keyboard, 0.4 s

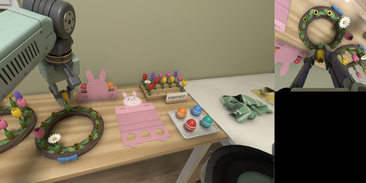R -212 289 356, -19 97 18, -68 1 -73, 23. Camera 455, 4 58 81, 100 -8 0

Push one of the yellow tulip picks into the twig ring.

> a65 f23 s41 q3 x4
